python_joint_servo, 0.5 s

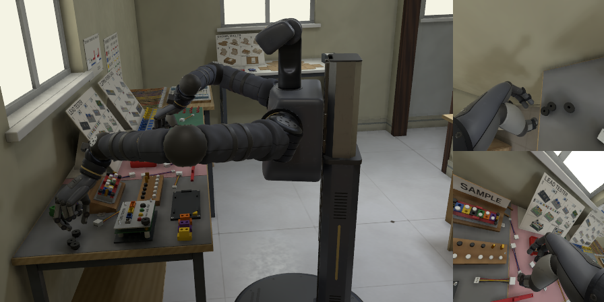R joints 103 30 -87 119 -112 101 -81, 487 -77 163, 0 0 -100, 97 -25 0, 29, tips 15 16 124, 15 78 126, 6 43 74, -10 40 66, -22 39 60. L joints 114 56 -122 95 -115 74 -91, 602 400 85, -1 0 -100, -69 -72 1, 28, tips 15 -25 124, 24 -68 126, 6 -68 125, -9 -40 65, -22 -39 59. Torso joints 533. Base. Camera 10 1351 659, 17 -92 -35, -99 -17 -4
right.servo_j([1.799, 0.525, -1.522, 2.071, -1.956, 1.755, -1.406])
right.gripper.move(0.029)
right.move_thumb(0.015, 0.016, 0.124)
right.move_index(0.015, 0.078, 0.126)
right.move_middle(0.006, 0.043, 0.074)
right.move_ring(-0.010, 0.040, 0.066)
right.move_little(-0.022, 0.039, 0.060)
left.servo_j([1.991, 0.974, -2.125, 1.652, -2.008, 1.297, -1.586])
left.gripper.move(0.028)
left.move_thumb(0.015, -0.025, 0.124)
left.move_index(0.024, -0.068, 0.126)
left.move_middle(0.006, -0.068, 0.125)
left.move_ring(-0.009, -0.040, 0.065)
left.move_little(-0.022, -0.039, 0.059)
torso.move(0.533)
base.move(0.000, 0.000, 0.000)

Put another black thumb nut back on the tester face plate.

right.servo_j([1.798, 0.526, -1.522, 2.071, -1.955, 1.754, -1.407])
right.move_index(0.015, 0.077, 0.125)
right.move_middle(0.006, 0.043, 0.073)
right.move_ring(-0.010, 0.041, 0.065)
right.move_little(-0.021, 0.039, 0.060)
left.servo_j([1.930, 0.946, -2.132, 1.608, -2.037, 1.269, -1.523])
left.move_middle(0.006, -0.067, 0.125)
left.move_ring(-0.009, -0.040, 0.066)
left.move_little(-0.021, -0.039, 0.058)
